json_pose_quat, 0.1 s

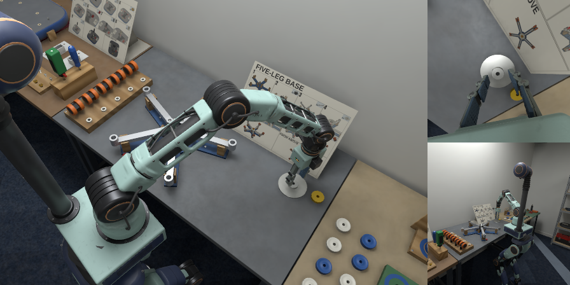R 603 -222 61, 0 1 -100, 98 -20 0, 54. Base. Camera -66 -431 1091, 43 41 -80, 73 -68 4
{"arm": {"position": [0.603, -0.222, 0.061], "rotation": [0.003, -0.773, -0.634, -0.002], "gripper": 0.054}, "base": [0.000, 0.000, 0.000]}

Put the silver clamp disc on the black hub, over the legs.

{"arm": {"position": [0.604, -0.221, 0.061], "rotation": [0.002, -0.773, -0.634, -0.005]}}
